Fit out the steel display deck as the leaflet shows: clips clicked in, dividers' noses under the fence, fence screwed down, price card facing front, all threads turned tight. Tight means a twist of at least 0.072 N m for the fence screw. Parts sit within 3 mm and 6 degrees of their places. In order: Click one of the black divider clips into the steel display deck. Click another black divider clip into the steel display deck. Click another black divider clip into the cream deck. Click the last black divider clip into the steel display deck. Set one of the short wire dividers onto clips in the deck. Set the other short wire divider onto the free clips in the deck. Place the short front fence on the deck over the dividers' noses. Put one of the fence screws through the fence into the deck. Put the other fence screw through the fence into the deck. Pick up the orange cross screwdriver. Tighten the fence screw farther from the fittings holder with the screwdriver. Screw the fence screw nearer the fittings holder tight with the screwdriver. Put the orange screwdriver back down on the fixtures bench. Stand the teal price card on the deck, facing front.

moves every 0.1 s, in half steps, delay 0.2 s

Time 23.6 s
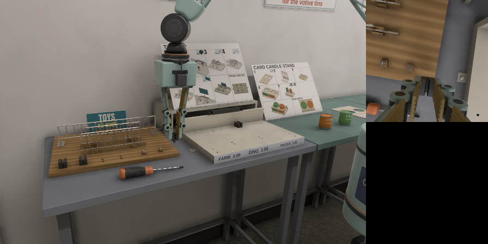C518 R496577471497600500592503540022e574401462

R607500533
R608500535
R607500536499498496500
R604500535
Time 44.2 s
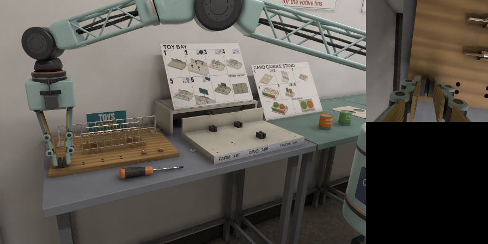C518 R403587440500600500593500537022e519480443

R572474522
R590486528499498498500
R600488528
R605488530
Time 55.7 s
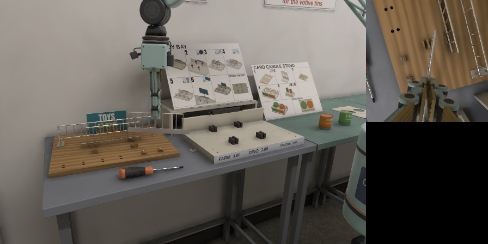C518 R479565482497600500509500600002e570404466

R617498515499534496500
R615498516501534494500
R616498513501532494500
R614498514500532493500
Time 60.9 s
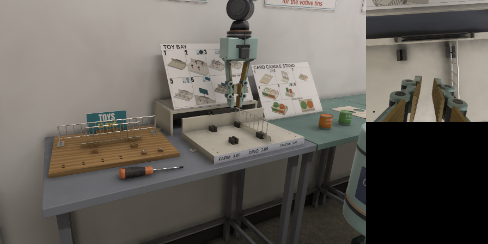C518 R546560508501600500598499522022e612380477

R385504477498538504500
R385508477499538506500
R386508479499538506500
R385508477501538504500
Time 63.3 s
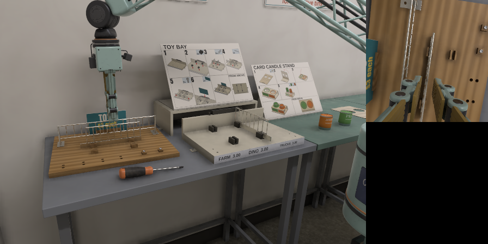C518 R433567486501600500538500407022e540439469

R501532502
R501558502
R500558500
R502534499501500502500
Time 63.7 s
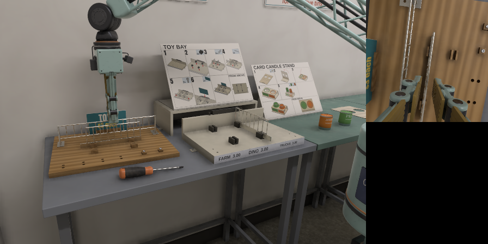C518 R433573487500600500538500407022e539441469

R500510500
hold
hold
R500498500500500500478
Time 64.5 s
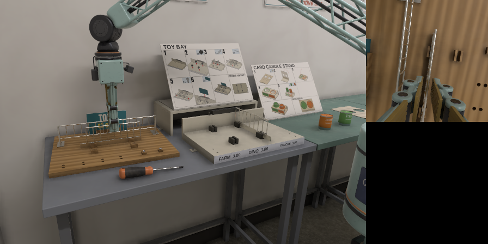C518 R433578487500600500538500407010e538442469

hold
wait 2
R500488500
R502474499
R509452499500496500500
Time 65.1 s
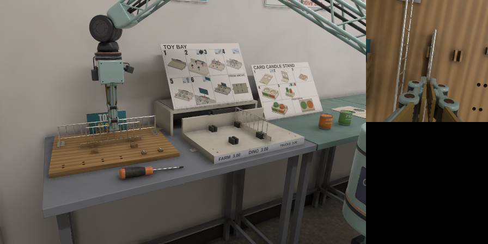C518 R433578487500600500538500407002e538442469

R520440501500490500500
R547436506500480500500
R572442508500470500500
R591448508499462498500
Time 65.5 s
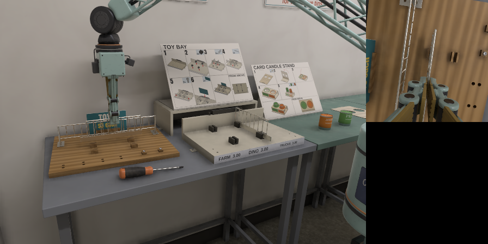C518 R436568487499600500542501409002e545433469

R598452508498458497500
R603464505499458496500
R607472500501456494500
R608484494501456494500
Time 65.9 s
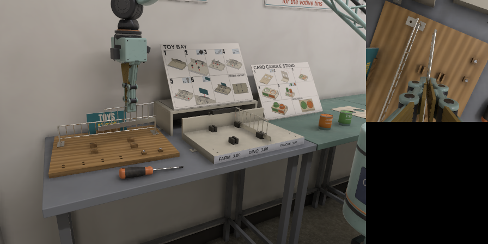C518 R454558488497600500566502425002e560414469

R611494490500456493500
R612500489500456493500
R614500488499456496500
R611498487499458496500
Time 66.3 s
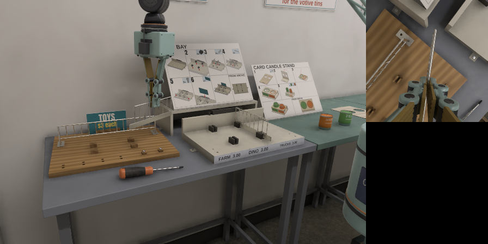C518 R477555487497600500586502449002e575400467

R611500487499458496500
R609500489500456493500
R609502491500456493500
R599508502499456496500
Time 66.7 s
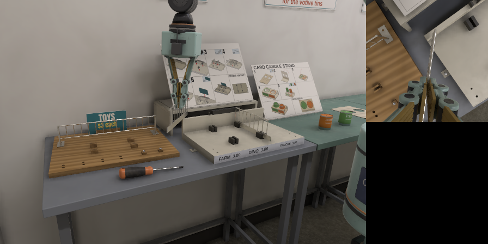C518 R498555485497600500597503474002e586392466

R594516516499456496500
R583524532499456496500
R574530540501458494500
R567534545501460494500
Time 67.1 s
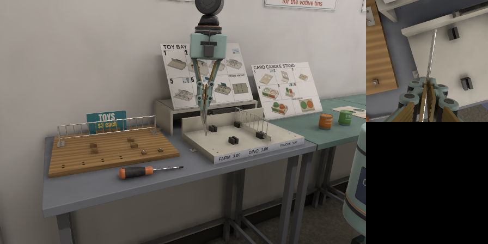C518 R521558486498600499599502510002e599385467

R561532542502462496500
R547524532501470497500
R530514521502482499500
R514506510503492498500
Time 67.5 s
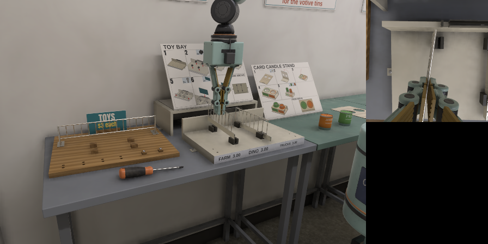C518 R533564494499600499593501536002e601385472

hold
hold
hold
R499508503
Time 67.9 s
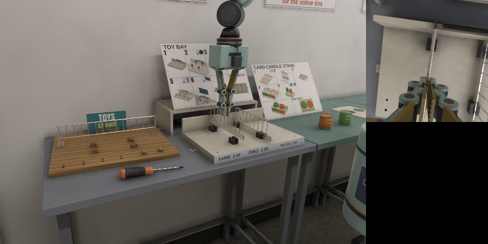C518 R538566496499600500590501544002e602384473

R498516504498500501500
R498520504
R501518502
R502516499
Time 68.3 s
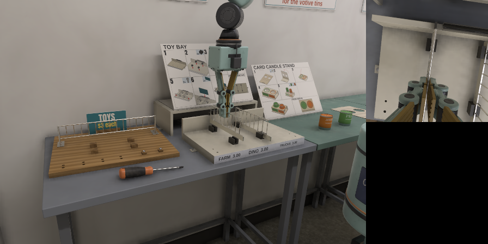C518 R537568497500600500590500544002e600385474

R500518500
R500516500
R500514500
R500508500
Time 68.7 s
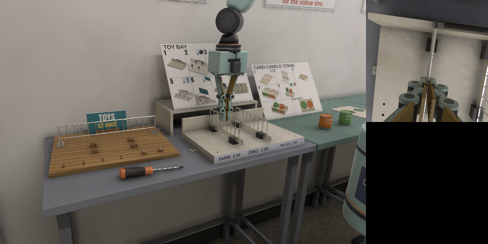C518 R537571497499600500590501544002e597387475

hold
R500504500
hold
R500504500500500500516
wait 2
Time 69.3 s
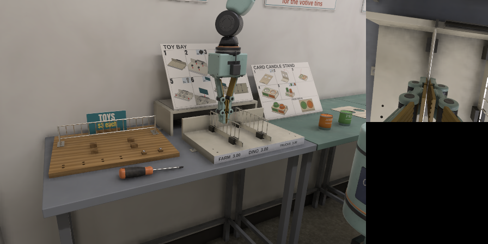C518 R537573497500600499590501544002e596388476

hold
hold
hold
hold
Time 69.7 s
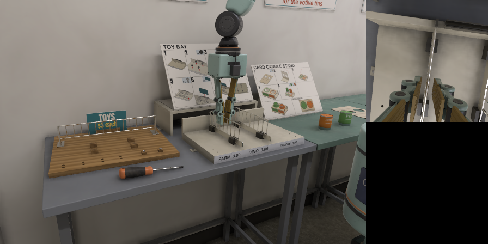C518 R537574497500600499590501543022e595388476

R500488500
R500474500
R497454499500498500500
R490442499500496500500
R467446500500488500500
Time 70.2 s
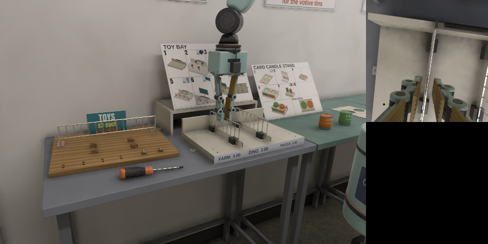C518 R537570497499600499590501544022e597387475

R438460500500478500500
R410482501501468497500
R393494500501460497496
R383502500500458500500
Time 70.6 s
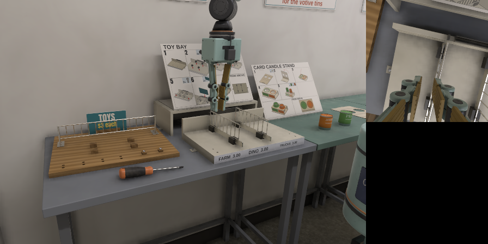C518 R526559497500600500583500556022e599386472

R383504500499458503500
R385504499499458503500
R383508500501458504500
R383510500499458506500
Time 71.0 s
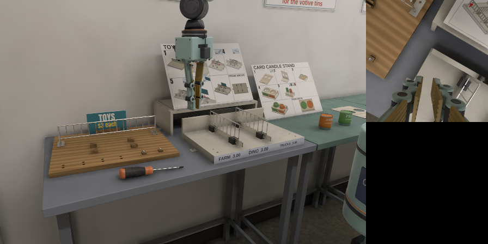C518 R502559497502600500562499579018e584395473

R383510500499458506500
R383510500501458504500
R383510500501458504500
R383510500499458506500
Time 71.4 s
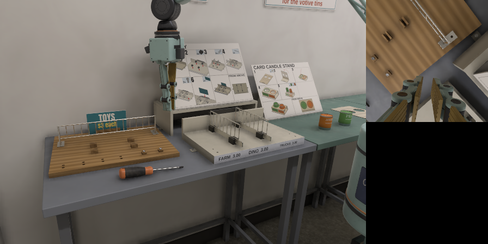C518 R481560497502600499539500592018e573403474

R386512500499458506500
R390514500502458506500
R395514499502458506500
R399514499499460506500
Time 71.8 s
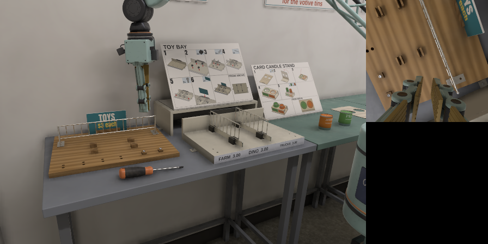C518 R455562497502600499506500600018e555421474

R403516501499460506500
R409518499501460504500
R415518498501462504500
R434514498501470504500
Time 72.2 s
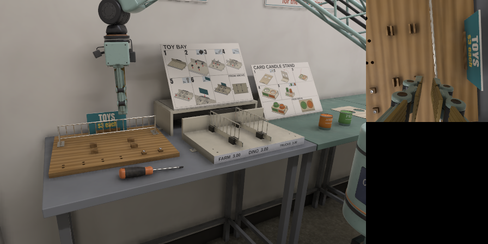C518 R438564497502600499481501598018e545434475

R457510499501480504500
R478504500
hold
R498504501501500504500
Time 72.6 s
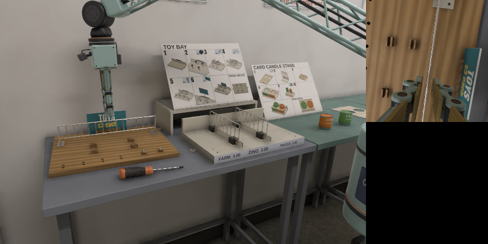C518 R426566497502600500462501593018e536448475

hold
hold
R500532500
R502560499
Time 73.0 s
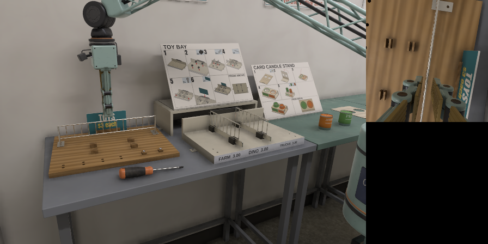C518 R425567497500600500462500593018e536447475

R502562499
R500534500
R500510500
hold
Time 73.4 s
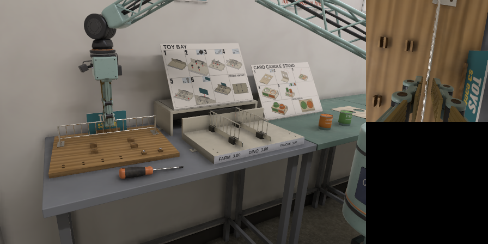C518 R426577497500600500462500593018e534451475

hold
R500498500500500500482
R500500500
hold
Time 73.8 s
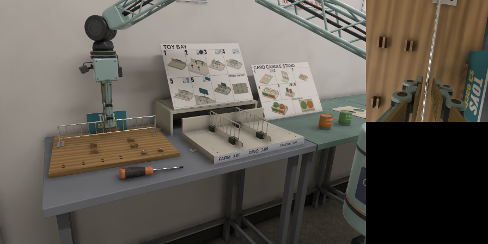C518 R426577497500600500462500593018e534451475

hold
hold
hold
hold
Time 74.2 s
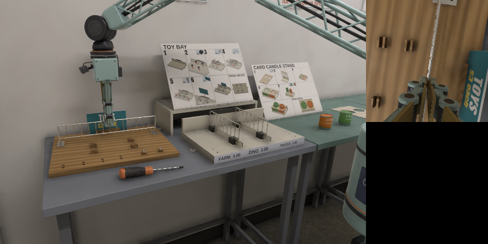C518 R426577497500600500462500593002e534451475

hold
R500488500
R502474499
R510450493
R521434484
R538422471
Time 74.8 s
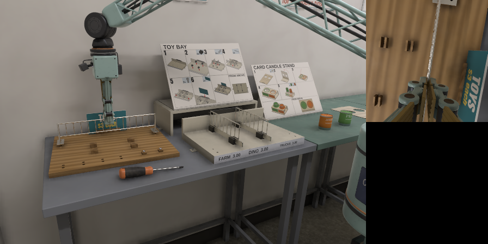C518 R426574497500600500462500593002e535450475

R554422458
R564422449499498498500
R568424446
R573432450
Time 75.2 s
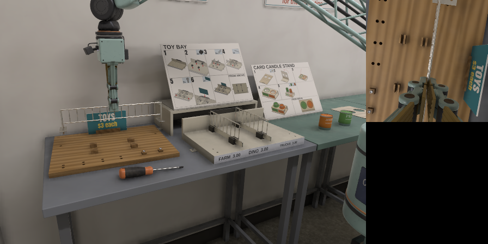C518 R436557489498600500462499592002e547430469

R580444455
R594462468
R602480477
R609492484498498494500
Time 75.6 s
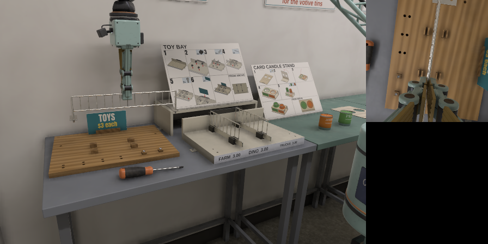C518 R450546480497600500461499592002e558416465

R614498485
R616500487
R616500487
R613498486
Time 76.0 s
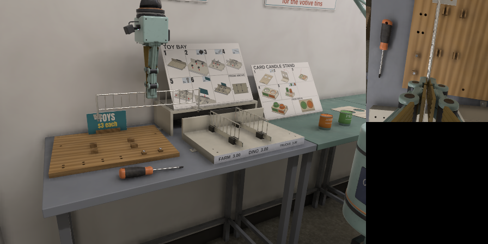C518 R473545477498600500461499592002e573401462

R613498486499498496500
R614498488
R614500488
R614500488
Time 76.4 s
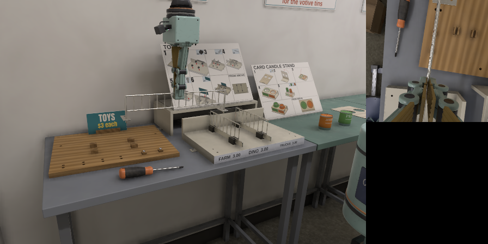C518 R497544474497600500460499592002e590389460

R614500488
R614498488
R614500488498498494500
R614500488
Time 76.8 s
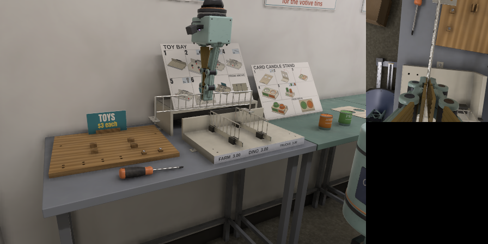C518 R521545471497600500460499592002e606380458

R614500488
R612502489
R604508495
R585524507
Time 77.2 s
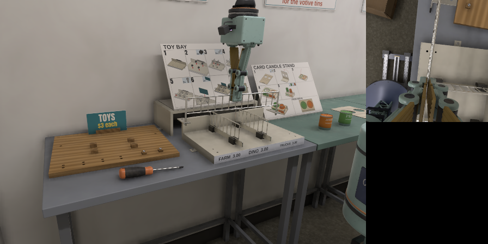C518 R547545468498600499459499591002e627372455

R567542519
R545562533501498494500
R533572540
R528572544
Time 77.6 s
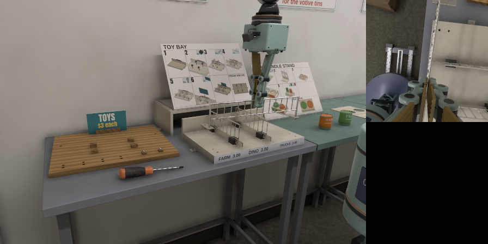C518 R561551471498600499459500591002e631371456

R528566539502500499500
R521550529503498501500
R513532520503496501500
R504514509
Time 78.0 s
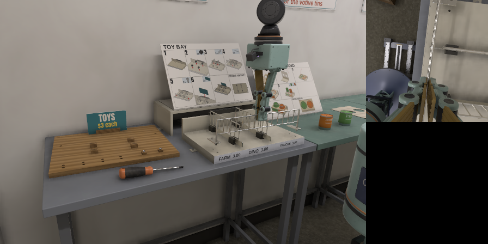C518 R568566479500600498458502591002e620375464

hold
R500500500
hold
R500500500
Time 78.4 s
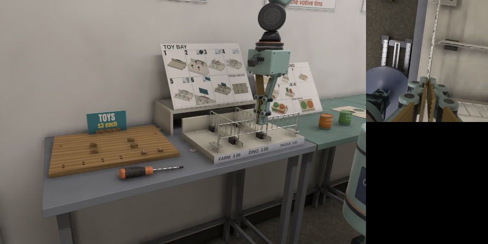C518 R569569481499600499456500590002e616377466

R499506498
R499512498
R499518498
R500518500
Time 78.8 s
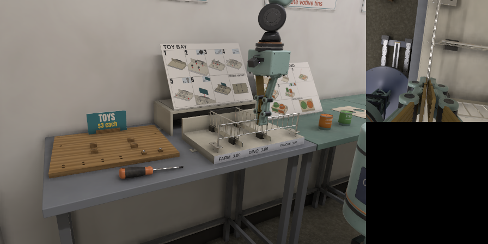C518 R568570481499600499456500590002e614378466

R500518500
R500516500
R499510498
hold
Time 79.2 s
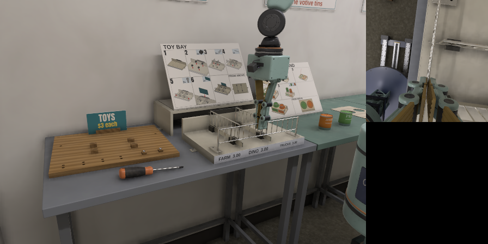C518 R568574481500600500457500590002e610379467

hold
R500506500500500500512
hold
R500504500
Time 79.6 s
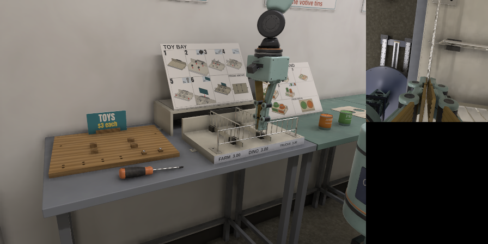C518 R568574480500600500456500590002e610379467

hold
hold
hold
R500488500
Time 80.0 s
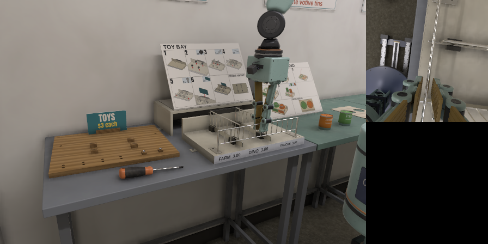C518 R568574480500600500456500590018e609380468

R497476499
R492458498500504500500
R476450496500508500497
R450456492500520500500
R421474489499530498500
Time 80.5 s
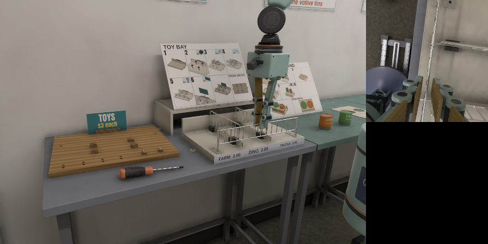C518 R567568480500600500458500591018e617376465

R399490484499538498500
R391496483498542501500
R388502482499544503500
R386502483499544503500
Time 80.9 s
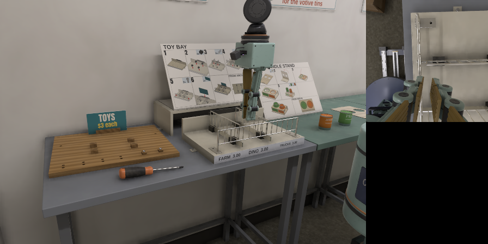C518 R551563478501600500479500598015e609379462

R385502481499544503500
R385502481499544503500
R386502483498544504500
R386502483499542506500
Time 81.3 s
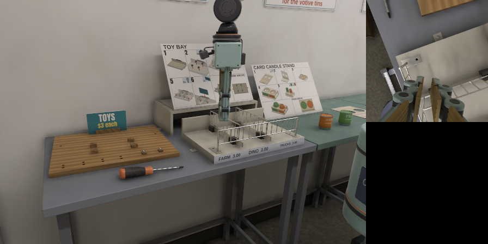C518 R527563474502600500511499599015e595386461

R388500482499544506500
R387504480501544504500
R391510483501544504500
R399520484501544504500
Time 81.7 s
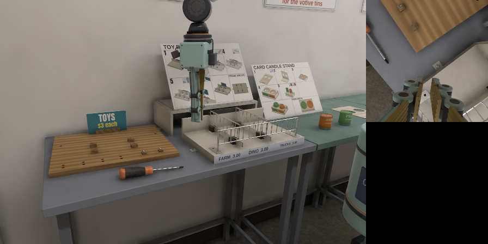C518 R507563471502600500538500593015e586392460

R410534487499544506500
R420548487499542506500
R426558489499542506500
R427560487501544504500
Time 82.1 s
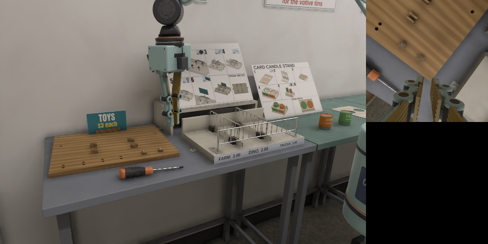C518 R486566468502600500565499576015e571402458

R429558489501544504500
R434554490501538504500
R451540494499528506500
R468526495499520506500
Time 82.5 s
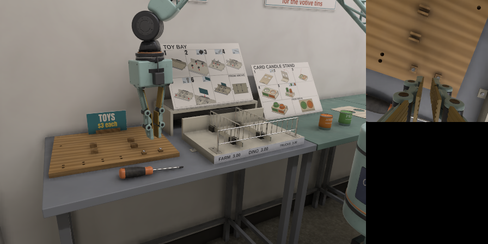C518 R471578465502600500585498552015e558415457

R486512497
hold
R500502500
hold
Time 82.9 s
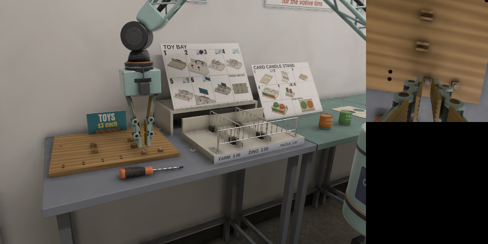C518 R463584464501600500592499538015e552422457

R500504500
R501514502500502500500
R501526502
R501528502
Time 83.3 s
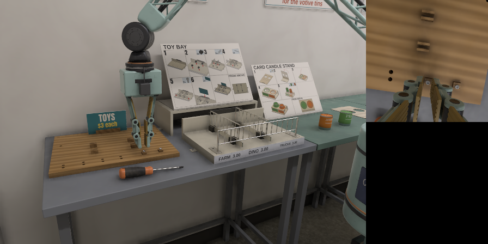C518 R463584464500600499592501539015e552422457

R502520499
R500508500
hold
R500500500
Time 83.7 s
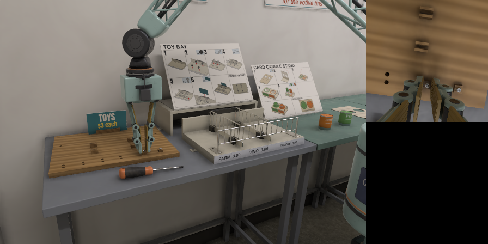C518 R464589464500600499593500538015e550424457

R500500500500500500485
hold
hold
hold
hold
